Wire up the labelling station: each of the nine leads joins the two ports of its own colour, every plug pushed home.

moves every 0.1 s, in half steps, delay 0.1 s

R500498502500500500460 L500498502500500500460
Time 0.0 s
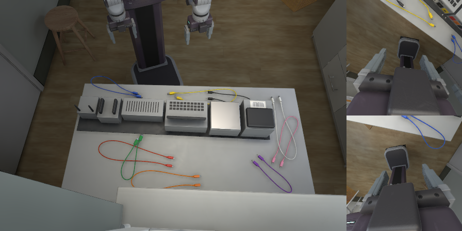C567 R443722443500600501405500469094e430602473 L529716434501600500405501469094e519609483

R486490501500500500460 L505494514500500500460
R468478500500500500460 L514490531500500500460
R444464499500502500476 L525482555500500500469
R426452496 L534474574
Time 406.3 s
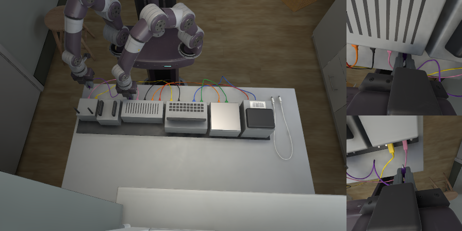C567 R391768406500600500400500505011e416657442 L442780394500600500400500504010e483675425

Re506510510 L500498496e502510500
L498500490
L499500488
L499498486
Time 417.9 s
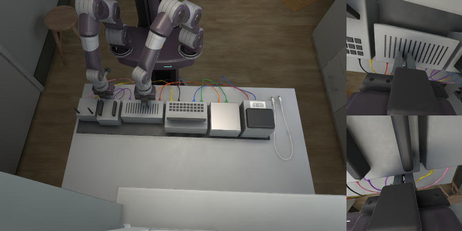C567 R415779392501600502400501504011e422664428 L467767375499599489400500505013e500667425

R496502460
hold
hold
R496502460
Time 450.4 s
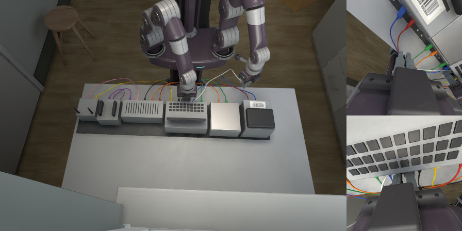C567 R517780389500600503400500503015e496666422 L590757398500600500416500446008e571655447

R499498478
hold
hold
hold
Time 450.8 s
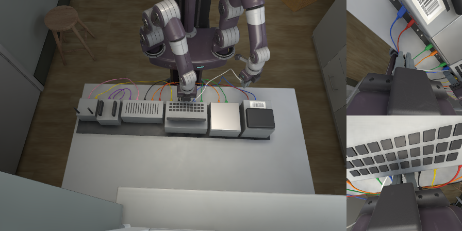C567 R517780389500600503400500504015e496666422 L590757398500600500416500446008e571655447

R499498478
R499498476
R499498474
hold
hold
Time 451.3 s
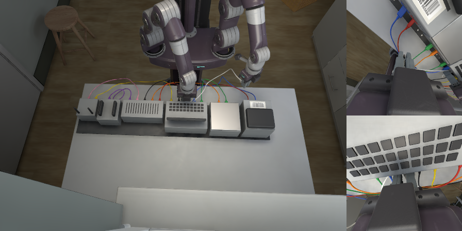C567 R517780389500600503400500504015e496667421 L590757398500600500416500446008e571655446

R499498488
R500498498
R498498500
R498498500496500500513
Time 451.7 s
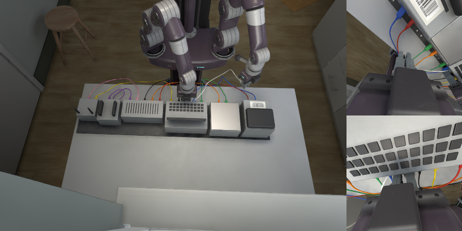C567 R517780389500600501400500504015e495666423 L589758397500600500416500446008e571655446

hold
hold
hold
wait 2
R500480504 L480496495498506506500
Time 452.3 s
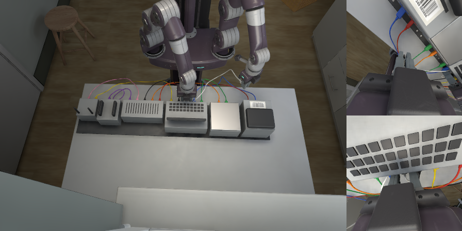C567 R517780388500600500400500504028e495666423 L590758397500600500416500446008e571655447

R498458508 L457492486495512512500
R494438508 L435486477493518520500
R492428508500500498500 L421484472489522525500
R492434502497498488500 L412484468487524527500
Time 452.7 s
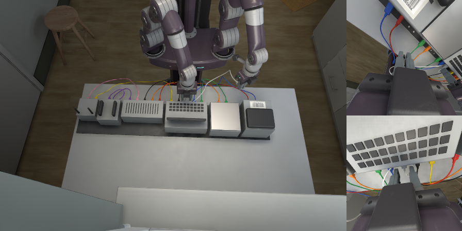C567 R517770390500600499400501504028e491660431 L580756393490599497411490455008e570655447

R490448498493496476500 L410482468485524529500
R488454493489494471500 L410482468485524529500
R486456491488494469500 L412482468483524527500
R484458491488494469500 L412482468481524527500e497500484
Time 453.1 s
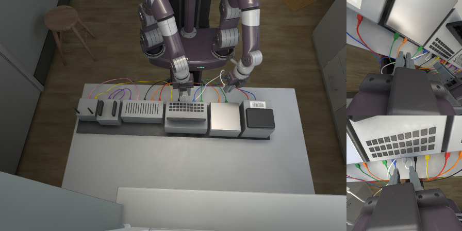C567 R515759389518598493402518500028e481655440 L561753386470595492409469473008e569655445

R484458491486494469500 L412480468481524527500e497500482
R483456489485494469500 L412480468479524527500e495502480
R483456489485494469500 L412480468477522527500e495504478
R483454489487494471500 L414480468477520525500
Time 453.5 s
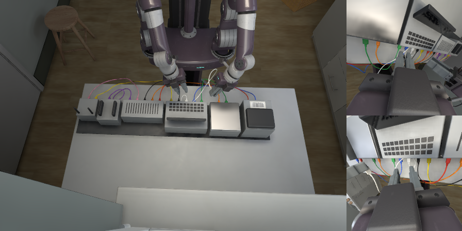C567 R511750386541590485409541493028e475654448 L542749380451586487413450495008e568655441

R485456489487496471518 L414478468477520525500
R493462484485496469500 L414478468475520525500
R503470482485494471500 L421480472475518523500
R513486483485496475500 L439484477481512519500
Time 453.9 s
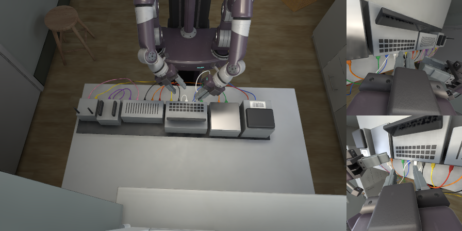C567 R509742384559578479419557487046e473654451 L526746374437576482422438513008e566657436

R518504489489498480500 L457488484487508513500
R512506495 L478492491490504508500
R506502500498500496500 L492494498496502504500
R502498502 L500496502
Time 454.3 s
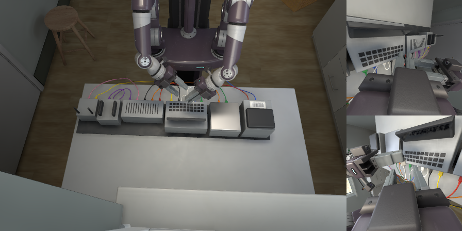C567 R511741381569567474428567480046e473655447 L516744370429567480430433525008e565659433

hold
hold
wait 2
L502498502
hold
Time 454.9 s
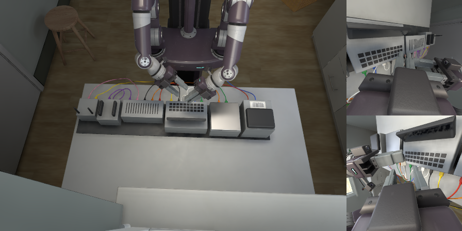C567 R512741381570567474429567480046e473655447 L516744370428567480431433526008e565659433

hold
hold
R512510497500498500485
R524520493
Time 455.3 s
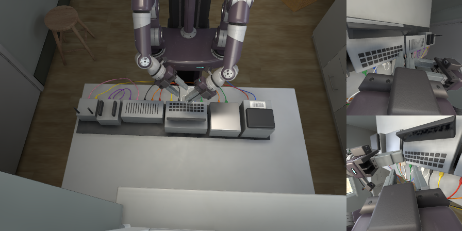C567 R513742380570567474429567480035e473656445 L516744370428567480431433526008e565659433

R526522491500500500500
R522518491
R518512491
R514510491
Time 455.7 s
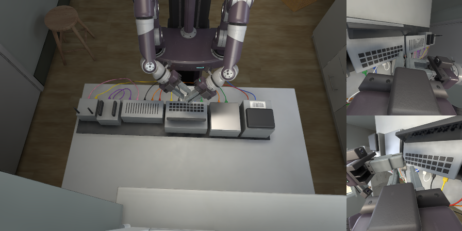C567 R518746378570567475429567480031e474657440 L516744370428567480431433526008e565659433

R508506496
hold
hold
R500498502500500500469
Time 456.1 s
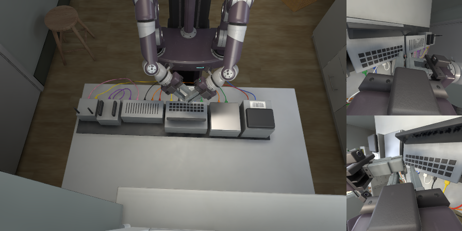C567 R519747377570567474429567480031e474658439 L516744370428567480431433526008e565659433

hold
hold
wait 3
L500500502500500500514
hold
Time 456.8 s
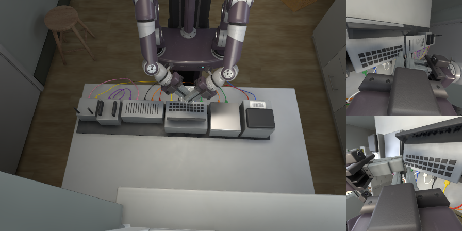C567 R519747377570567475429567480015e474658439 L516744370428567480431433526008e565659433

hold
hold
L506490504
L520478505
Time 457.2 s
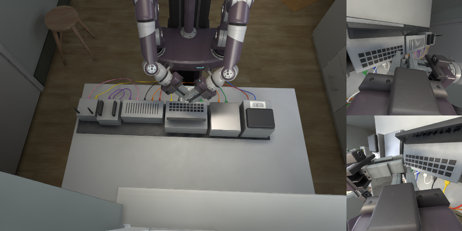C567 R519747377570567475429567480015e474658439 L516744370428567480431433526022e565658433

L534466506496500500500
L542456508490500502500
R490500508500500502500 L541454510486500505500
R471504519502502508500 L532464508488500505500
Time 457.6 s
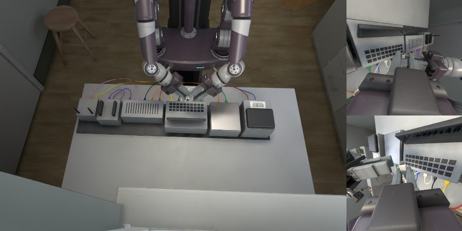C567 R518747377570567475429567480015e474658439 L524736371427564477431433529022e568656441

R445510531507502514500 L510482508494500500490
R424514544511502520500 L482502509500498492500
R410518552513504523500 L456518508505496482500
R402520555513504525500 L438528511511494473500
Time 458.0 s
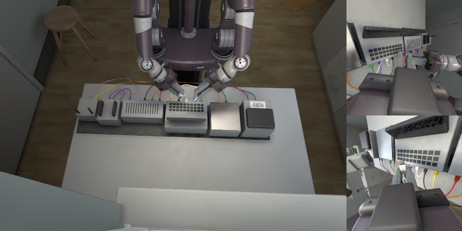C567 R506749385562575477422560484015e472655447 L524734373429566474429436530012e567655444

R400522555513504525500 L429534515515494469500
R398522549513504527500 L425536516514492467500
R396520541513504527500 L423534514512490467500
R394520535513504527500 L423534514510490467500
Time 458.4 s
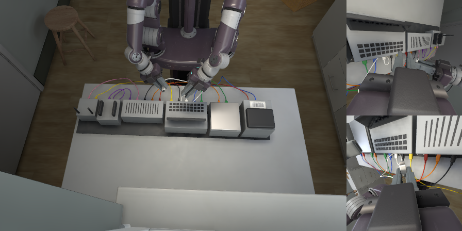C567 R487753394549585481413549491015e471655452 L510741375445581477417449522012e563655442

R389522525511504527500 L421532514510492467500
R389522515511504527500 L423532514510490465500
R388522507513504527500 L422534512510490465500
R388520503513504527500 L424534512508490468500
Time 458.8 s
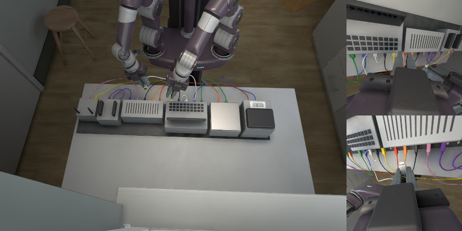C567 R461758400531594489405531497015e467655448 L491749378472594481404474511012e545659432

R388522503511504527500 L434540505509492472500
R388526503509504528500 L450548494509494476500
R398534503509506528500 L469552485509496482500
R412546504509506528500 L487554479509498488500
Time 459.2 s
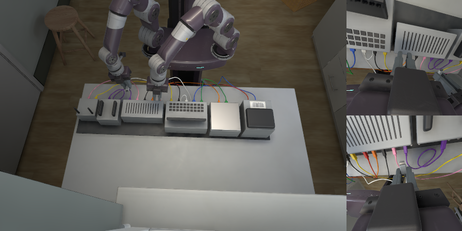C567 R437764400513599496401513502015e459658440 L478759378494599487400495505012e528670423

R434552501507504522500 L501546480508500494500
R462550492505502514500 L504534490504500498500
R481546487 L504526502
R493542486 L502520508
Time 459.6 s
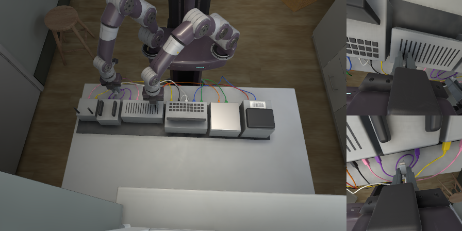C567 R425775399501600501400501505015e451663431 L477768375499600492400500504013e525676419

R499530488 L502524510
R502514494
R500502498 L504526510
L504526510502500500500
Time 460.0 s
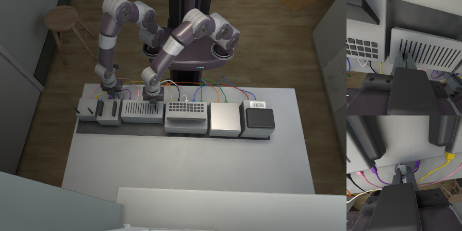C567 R424780397500600500400500505015e449665428 L477767375499600490400500504013e524676419

hold
R502498498
R506496490
R507496486
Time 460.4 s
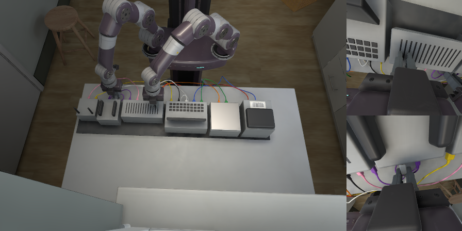C567 R425780396500600500400500505015e449665428 L477767375499600490400500504013e524676419

R505498488
R502498490
R499498488
R499496486
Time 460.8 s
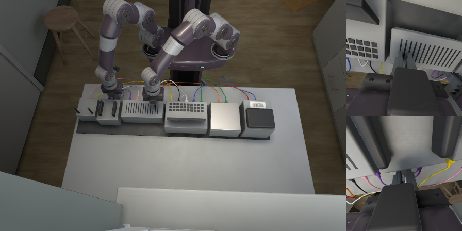C567 R425780394501600501400501505015e449666426 L477767375499600490400500504013e524676419

R499496482
R499498482
hold
hold
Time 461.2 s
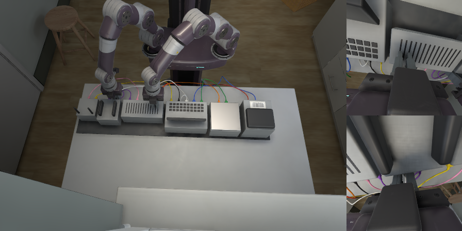C567 R425780392501600501400501505015e449667425 L477767375499599490400500504013e524676419

hold
R499496486
R499496482
R499496480
hold
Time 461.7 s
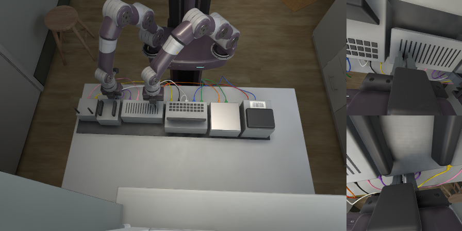C567 R425780392501600502400501504015e449667425 L477767375499599489400500505013e524676419

hold
R500496490
R500496498
R500496500
R500496500496500500513 L504522510
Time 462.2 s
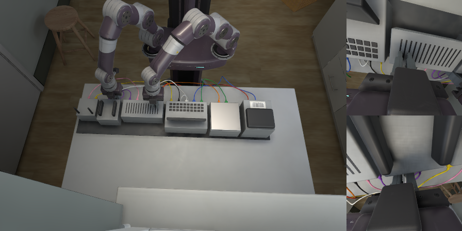C567 R425780392501600501400500504015e449667425 L477767375499599490400500505013e524676419

L502508506
L500490508
L499474522
L502460540
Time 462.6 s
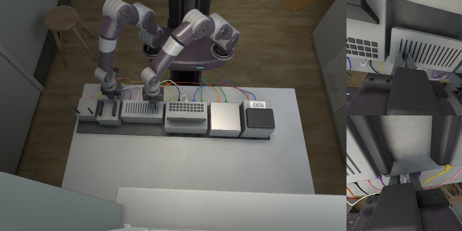C567 R425780392501600500400501505028e449666426 L477766376500600492400500504012e525675420

L507462564
L510468576
L507476566
L504482548
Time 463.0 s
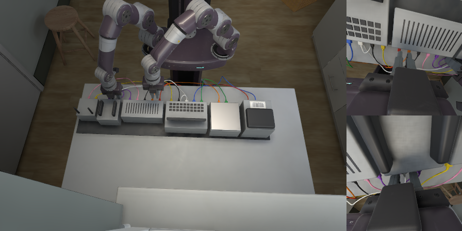C567 R425780392501600500400501505028e449666426 L478759389499600491400499504012e529667429

L503492526
hold
hold
hold
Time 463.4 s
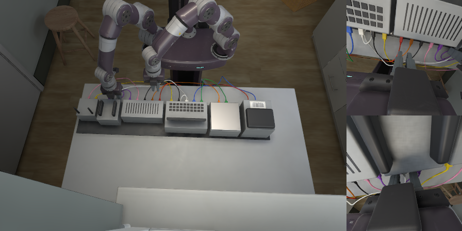C567 R425780392501600500400501505028e449666426 L478758394499600491400500504012e530666431

L502498502
hold
R504498502 L504498502
L504498502
hold
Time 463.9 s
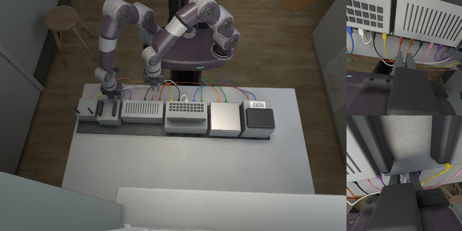C567 R425780392501600500400501505028e449666426 L478757393499600491400500504012e530666431

hold
R502482504
R502464508
R503446514
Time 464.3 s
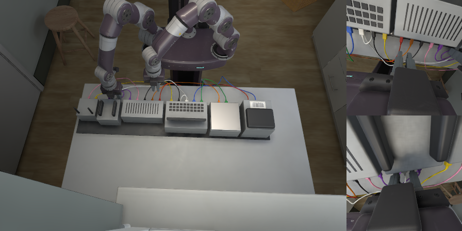C567 R425776393500600500400500505028e451664428 L478757393499600491400500504012e530666431

R503436520
R503432526
R503436530
R503448526
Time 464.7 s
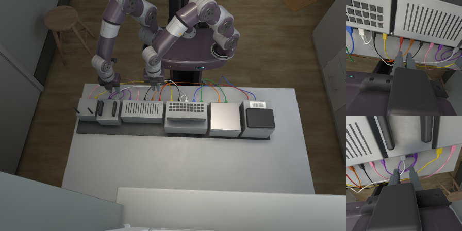C567 R425763397500600499400500505028e457658439 L478757394499600491400500504012e530666431

R503466522
R503482512
hold
hold
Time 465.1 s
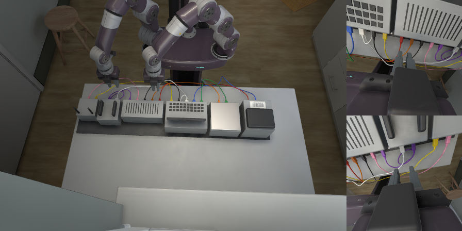C567 R426758400501600499400501505028e460657442 L478757394499600491400500504012e530666431

hold
R493494512500500500540 L515494513502500500540
R485488527500500502540 L531488529504500500540
R476480543500500502540 L548482544506500500540
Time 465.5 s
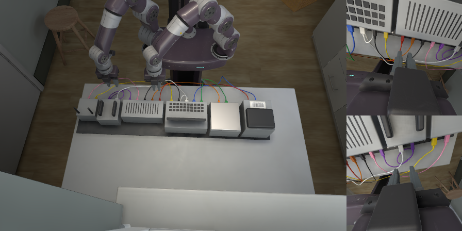C567 R424757402500600500400500505061e460656444 L481756396499600493400500504045e533664433

R470474553502500500524 L559476553506500500540
R467474556 L563474557508500500500
R466476552 L561476555508500500500
R474482541 L548482542508500498500
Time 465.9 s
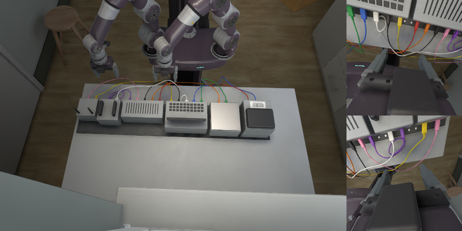C567 R417752414501600500400501505085e461655449 L493752407499600497400499504085e545658440

R483488529 L533488528506500498500
R493494514 L517494515
R498496504
hold
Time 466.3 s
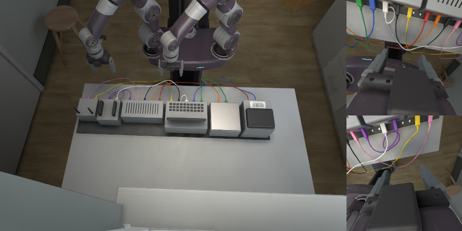C567 R414751417501600500400501504085e461655450 L498750411500600500400500504085e548656443

hold
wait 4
L504500500
hold
L502498500
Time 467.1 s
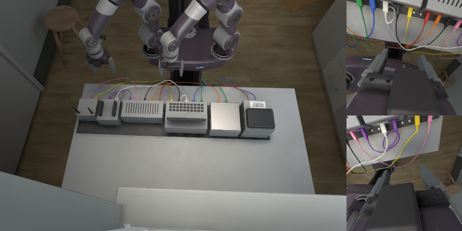C567 R414751417501600500400501505085e461655450 L498750411500600500400500504085e548656443

hold
hold
hold
hold
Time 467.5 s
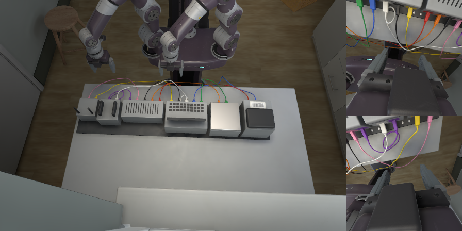C567 R414751417501600500400501505085e461655450 L498750411500600500400500504085e548656443

hold
hold
hold
hold
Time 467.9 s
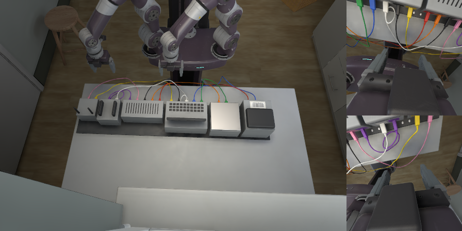C567 R414751417501600500400501505085e461655450 L498750411500600500400500504085e548656443

done
